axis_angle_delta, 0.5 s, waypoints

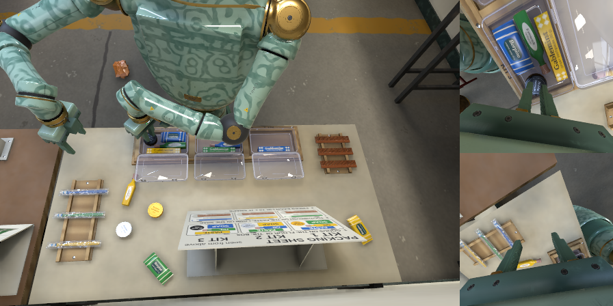R 396 -290 131, 1 0 -100, -100 0 -1, 60. L 281 -123 40, 1 0 -100, 93 -38 0, 15. Base. Camera 703 200 883, -45 -4 -89, -21 98 6

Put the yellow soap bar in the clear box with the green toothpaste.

right position: 0.0 0.0 0.0
left position: 0.2 1.1 10.3; rotation: -0.06 1.00 0.02 0.1
base: 0.0 0.0 0.0
